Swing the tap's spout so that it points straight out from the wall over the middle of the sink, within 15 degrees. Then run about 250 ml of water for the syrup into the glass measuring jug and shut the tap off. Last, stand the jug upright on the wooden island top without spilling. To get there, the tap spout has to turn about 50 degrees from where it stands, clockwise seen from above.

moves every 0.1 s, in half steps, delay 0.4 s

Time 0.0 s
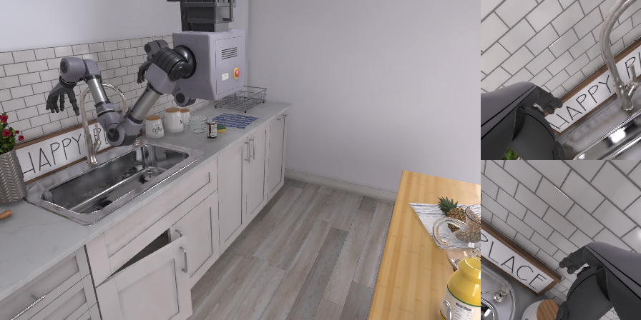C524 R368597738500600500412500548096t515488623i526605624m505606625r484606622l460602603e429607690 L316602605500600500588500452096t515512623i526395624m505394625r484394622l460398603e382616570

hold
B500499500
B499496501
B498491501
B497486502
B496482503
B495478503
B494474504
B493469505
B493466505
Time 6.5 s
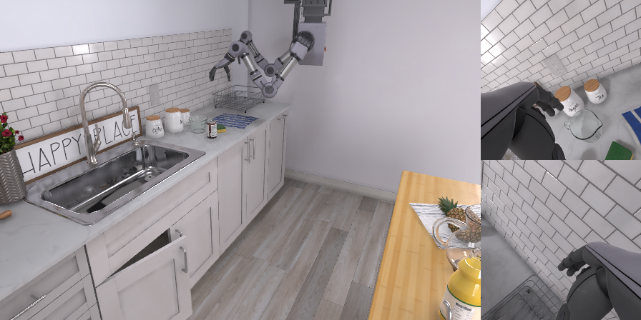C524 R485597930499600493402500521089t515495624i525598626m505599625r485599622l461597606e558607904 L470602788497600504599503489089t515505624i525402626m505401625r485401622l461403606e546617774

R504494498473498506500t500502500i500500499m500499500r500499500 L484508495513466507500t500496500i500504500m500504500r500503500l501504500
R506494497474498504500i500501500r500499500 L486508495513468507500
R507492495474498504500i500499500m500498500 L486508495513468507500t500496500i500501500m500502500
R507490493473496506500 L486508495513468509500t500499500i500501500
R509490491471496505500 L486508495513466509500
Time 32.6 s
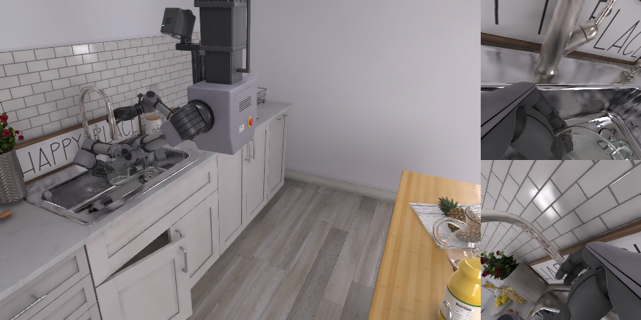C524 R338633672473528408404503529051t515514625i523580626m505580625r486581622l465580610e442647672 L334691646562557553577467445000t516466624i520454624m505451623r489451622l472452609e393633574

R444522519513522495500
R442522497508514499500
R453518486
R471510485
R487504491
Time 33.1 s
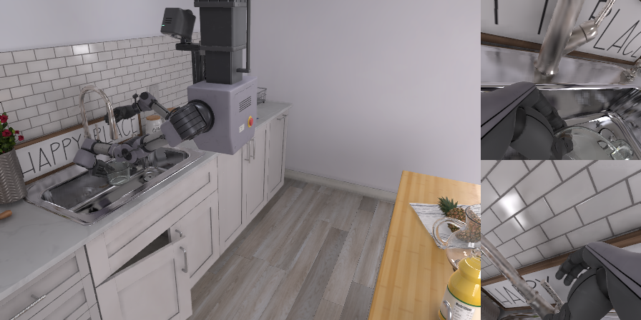C524 R327639687452544424416501554051t515514625i523580626m505580625r486581622l465580610e438643669 L334691646562557553577467445000t516466624i520454624m505451623r489451622l472452609e393633574

R494502495
hold
hold
R495502493t500502500i500498500m500498500r500498500l500499500
R489508487t500505500i500495500m500495500r500495500l501496500
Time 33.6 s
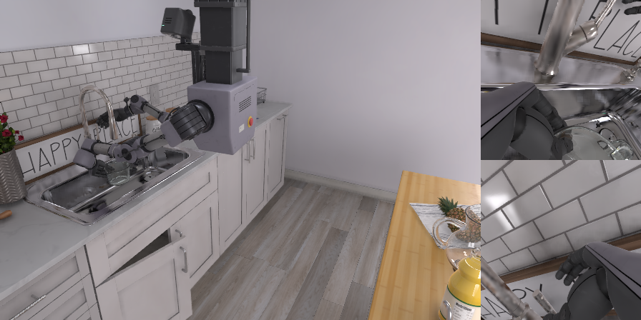C524 R317643686448547429419499559051t515514625i523580626m505580625r486581622l465580610e431637665 L333691646562558553577467445000t516466624i520454624m505451623r489451622l472452609e393633574

R486512483m500495500
R482514478t500505500i500495500m500495500r500495500l501496500
R480514476t500505500i499495500m500495500r500495500l501496500
R480514474t500505500i499495500m500495500r500495500l501496500
R484512480t500504500i499494500m500495500r500495500l501496500 Lt506476491
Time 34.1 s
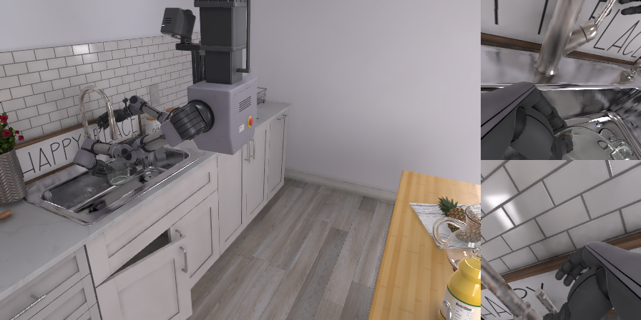C524 R315644685448547429419500559048t515515625i523578626m505578625r486579622l465579610e431637664 L334691646562558553577467445000t516466624i520454624m505451623r489451622l472452609e393633574

R489510485t500505500i499494500m500495500r500495500l501496500
R495504493t500505500i499494500m500495500r500495500l501496500
R498502498t500505500i499494500m500495500r500495500l501495500
Rt500506500i499494500m500495500r500495500l501495500
Rt500506500i499494500m500495500r500495500l501495500
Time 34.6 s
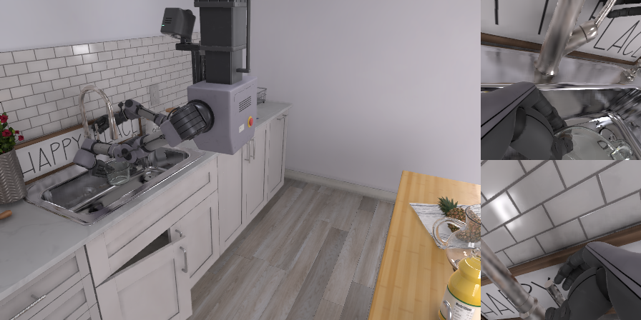C524 R311648678448547429419500559033t515522625i523570626m505570625r487571622l467573610e428635660 L333691646562558553577467445000t516466624i520454624m505451623r489451622l472452609e393633574

Rt500505500i499494500m500495500r500495500l501494500
Rt500506500i499494500m500495500r500495500l501494500
Rt500506500i499494500m500495500r500495500l501494500
Rt500506500i499493500m500494500r500495500l501494500
Rt500502500m500494500r500494500l501494500
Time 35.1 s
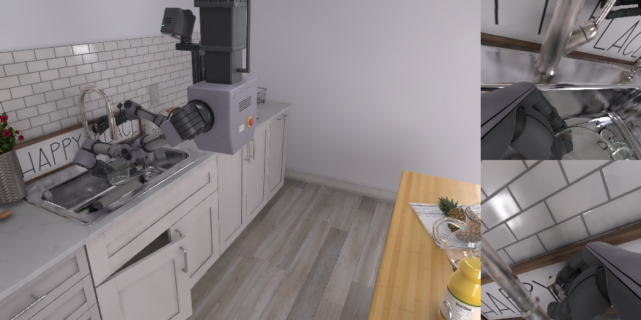C524 R310648677447547429419499559017t515530625i522561626m505563625r488564622l468566610e428635660 L333691646562557553577467445000t515466624i520454624m505451623r489451622l472452609e393633574

Rt500501499m500494499r501494500l501494500
Rt501514495i499492497m500497498r500498499l502493500
Rt503526490i499486494m500496497r500496498
Rt504535484i499483492m500493496r500494498
R506500499502502504500t504532485i499485493m500492496r500495498
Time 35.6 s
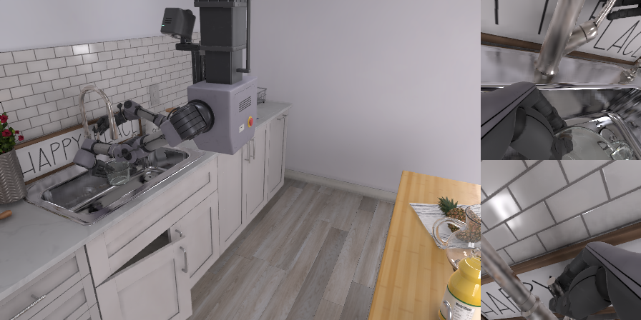C524 R310648677447547429419499559004t515536625i521553626m505556626r488557622l470557610e428635660 L334691646563557553577467445000t515466624i520454624m505451623r489451622l472452609e393633574

R513500495505502509500r500494497l500499499
R521502490507500515500r501492497
R527504489508500519500t504529486m500491495r501493497
R527506487510500519500
R525508488508498517500
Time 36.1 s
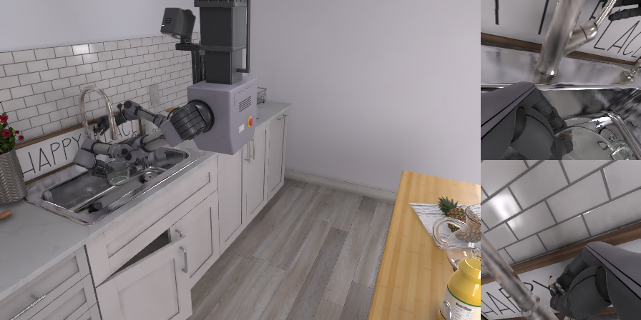C524 R310648677447547429420498560000t515539624i521550625m505555625r488556623l471550610e428637659 L333691646562558553577467445000t515466624i520454624m505451623r489451622l472452609e393633574

R519508492505498511500
R513506495501500506500
hold
hold
R506504501
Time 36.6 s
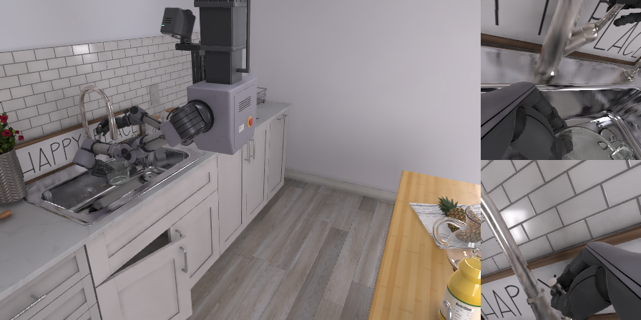C524 R315649674439544434422480559000t514539624i521550625m505556626r488559623l472549609e436648655 L333691646562558553577467445000t515466624i520454624m505451623r489451622l472452609e393633574

hold
hold
Rt507529487i499486494r501489495
hold
hold
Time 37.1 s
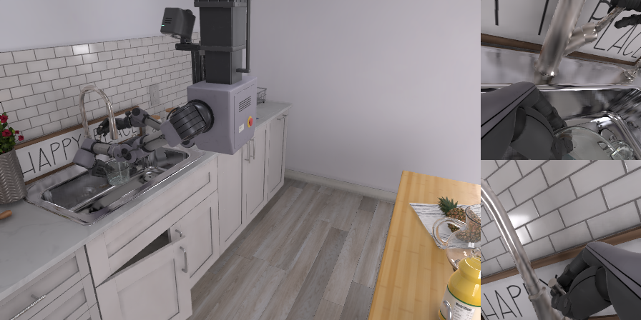C524 R316649674437543435423476558000t514539624i521550625m505556626r488560623l472549609e437650654 L333691647562558553577468445000t515466624i520454624m505451623r489451622l472452609e393633574

Rm500489494r501491496
hold
hold
hold
hold
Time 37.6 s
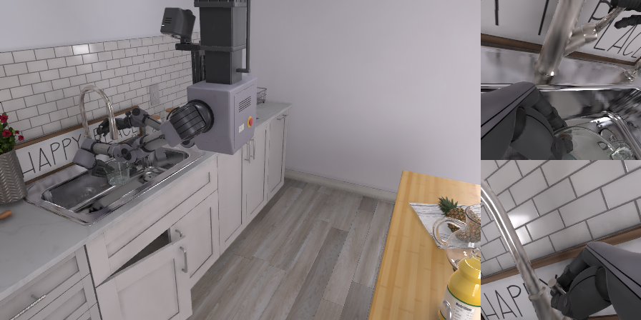C524 R316649674437542434422476558000t514539624i521550625m505556626r488560622l472549609e437650654 L333691647562558553577468445000t515467624i520454624m505451623r489451622l472452609e393634574

hold
hold
hold
hold
hold
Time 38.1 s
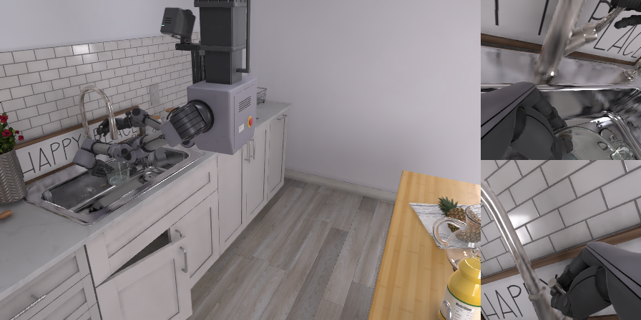C524 R316649674438542434422476558000t514539624i521550625m505556626r488560622l472549609e437650654 L333691647562558553577468445000t515467624i520454624m505451623r489451622l472452609e393634574

hold
hold
hold
hold
hold
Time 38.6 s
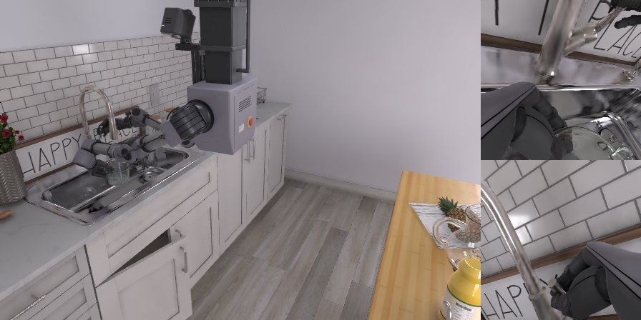C524 R316649674438542434422476558000t514539624i521550625m505556626r488560622l472549609e437650654 L333691647562558553577468445000t515467624i520454624m505451623r489451622l472452609e393634574

hold
Rt508528487i499487494m500488494
hold
hold
hold
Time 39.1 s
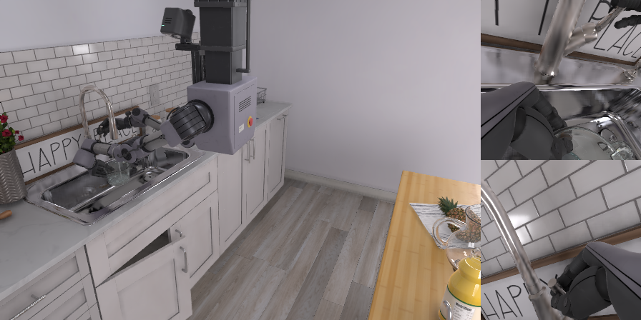C524 R316649674438542434422476558000t514539624i521550625m505556626r488560622l472549609e437650654 L333691646562558553577468445000t515467624i520454624m505451623r489451622l472452609e393634574

hold
hold
Lt508475490m500514490
hold
hold
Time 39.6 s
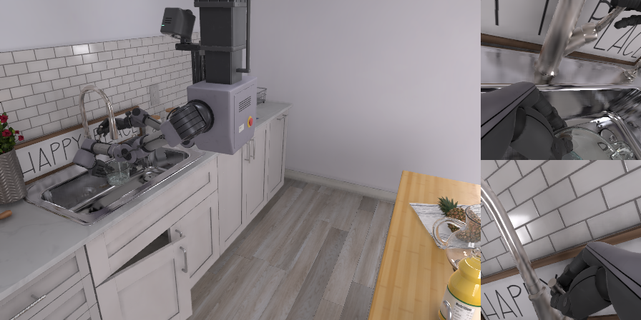C524 R316649674438542434422476558000t515539624i521550625m505556626r488560622l472549609e437650654 L333691646562558553577468445000t515467624i520454624m505451623r489451622l472452609e393634574

hold
hold
hold
hold
hold
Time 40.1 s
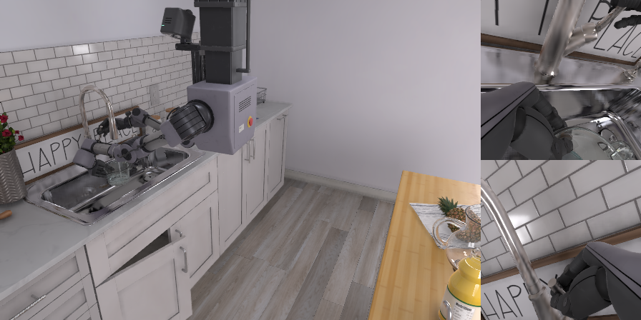C524 R316649674438542434422476558000t515539624i521550625m505556626r488560622l472549609e437650654 L333691647562558553577468445000t515467624i520454624m505451623r489451622l472452609e393634574

hold
hold
Ri499488495m500487493r501491496
hold
hold
